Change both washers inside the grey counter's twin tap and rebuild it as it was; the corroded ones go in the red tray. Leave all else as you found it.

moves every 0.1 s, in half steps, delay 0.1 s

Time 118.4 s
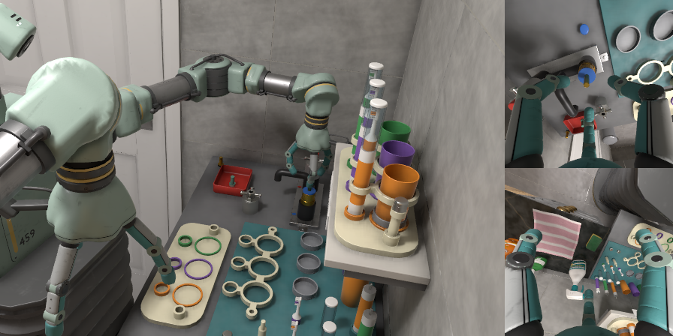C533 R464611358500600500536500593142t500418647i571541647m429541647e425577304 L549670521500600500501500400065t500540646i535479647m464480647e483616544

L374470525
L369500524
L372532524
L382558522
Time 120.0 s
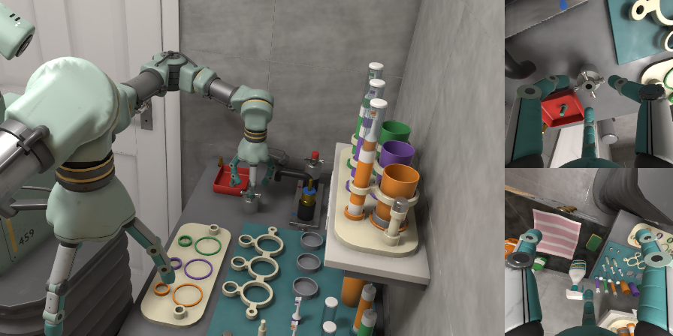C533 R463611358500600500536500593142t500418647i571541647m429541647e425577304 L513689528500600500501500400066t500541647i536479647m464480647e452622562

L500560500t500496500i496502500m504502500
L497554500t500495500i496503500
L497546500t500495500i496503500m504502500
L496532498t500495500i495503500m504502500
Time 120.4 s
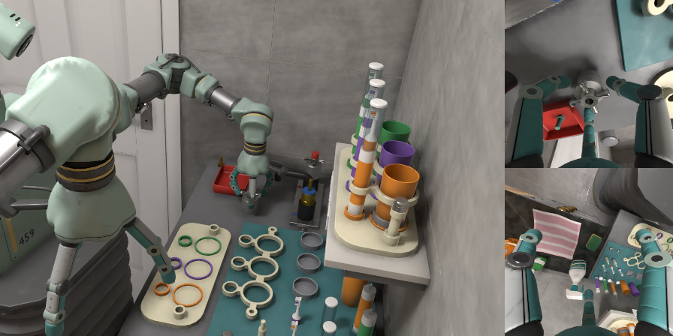C533 R463611358500600500536500593142t500418647i571541647m429541647e425577304 L514698528500600500501500400060t500537647i533481647m467481647e453623561

L497518500t500495500i495503500m504502500
Lt500495500i495503500m504502500
Lt500495500i495503500m504502500
Lt500495500i495503500m504502500
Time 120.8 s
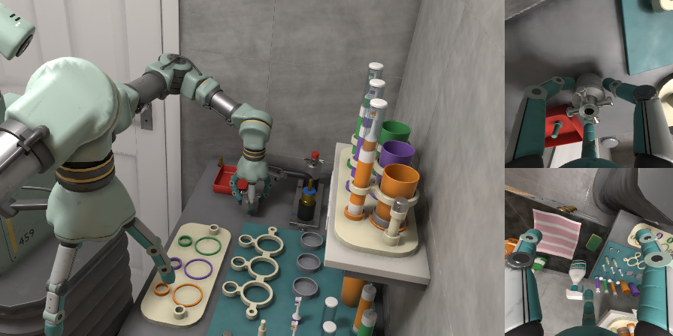C533 R463611358500600500536500593142t500418647i571541647m429541647e425577304 L513702528500600500501500400049t500532647i528484647m471483647e454623561

Lt500499500i495503500m504502500
Lt500501500i499500500m504503500
Lt500496499i495503498m504502499
L499494498t500488496i487507494m511506495
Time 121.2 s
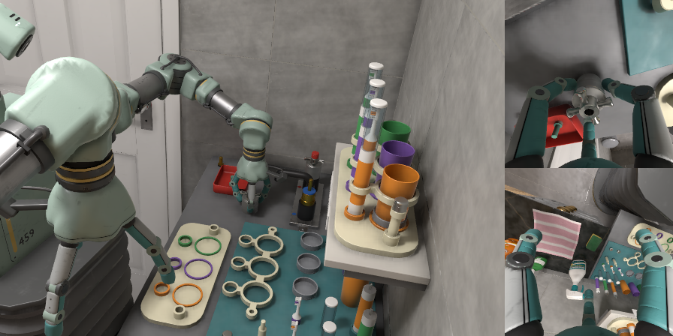C533 R463611358500600500536500593142t500418647i571541647m429541647e425577304 L513702528500600500501500400044t500531647i526485647m474485647e454623561

L500476497t500482493i480512490m518510491
L508452497t500482493i479513489m520511490
L525420494i479513490
L545398490t500484494
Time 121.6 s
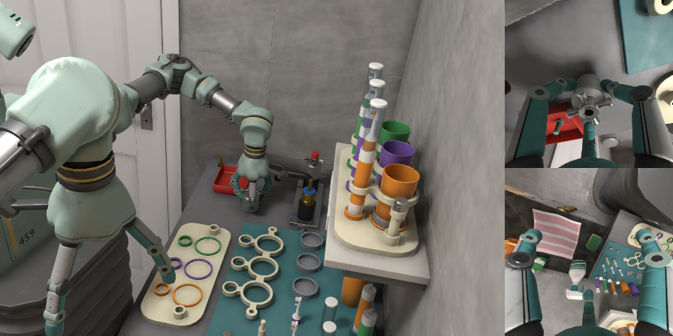C533 R464611358500600500536500593142t500418647i571541647m429541647e425577304 L514699528500600500501500400041t500528646i524486646m475486646e454623561

L565386484
L577382481
L586384479
L591388478
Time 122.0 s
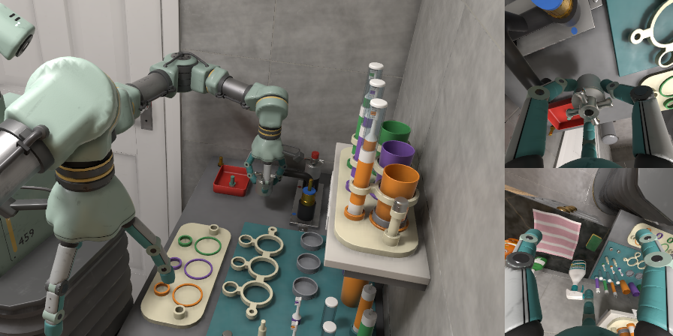C533 R463611358500600500536500593142t500418647i571541647m429541647e425577304 L524682526500600500501500400041t500528646i524486646m475486646e460621559

L596392479
L601400478e593454437
L604420476
L602444477
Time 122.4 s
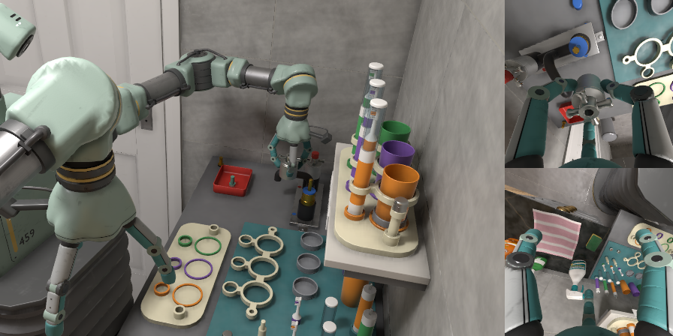C533 R464611358500600500536500593142t500418647i571541647m429541647e425577304 L537668524500600500501500400041t500528646i524486646m475486646e473616552

L579484482
L551518488
L524528495
L506520498
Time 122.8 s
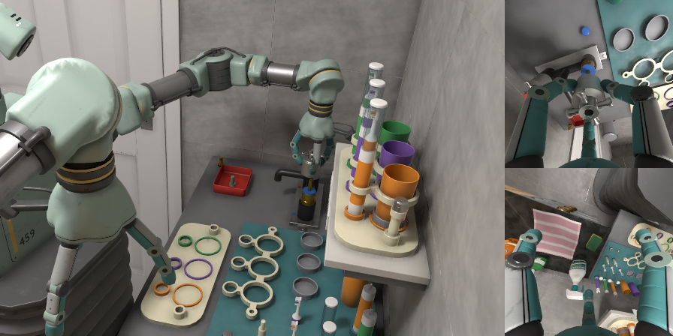C533 R464611358500600500536500593142t500418647i571541647m429541647e425577304 L552664520499600500501500400041t500528646i524486646m475486646e484611543

hold
hold
hold
hold
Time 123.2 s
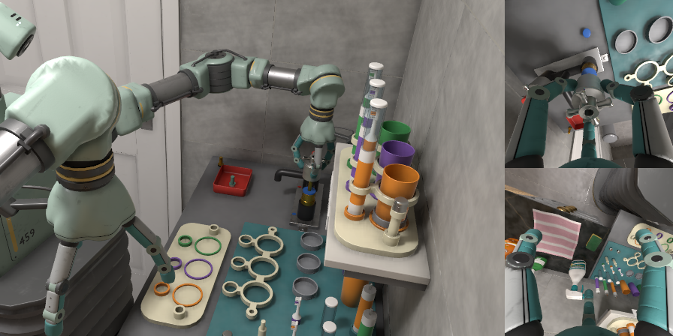C533 R463611358500600500536500593142t500418647i571541647m429541647e425577304 L552667521500600500501500400041t500528646i524486646m475486646e485612542

L498514497
L498532497
L496550498
L497554500
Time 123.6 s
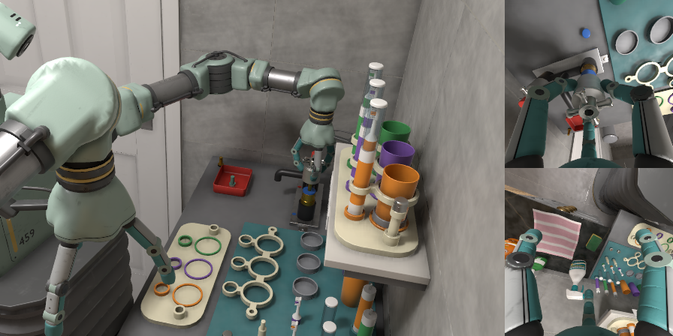C533 R463611358500600500536500593142t500418647i571541647m429541647e425577304 L553669520500600500501500400041t500528646i524486646m475486646e485613542

L497546500
L497536500
L496524498
L496518498
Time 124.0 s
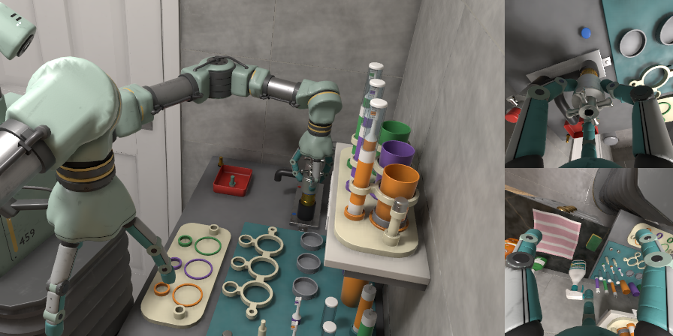C533 R463611358500600500536500593142t500418647i571541647m429541647e425577304 L553677520500600500501500400041t500528646i524486646m475486646e485616542

L496514498
L497514500
L497512500
L497512500
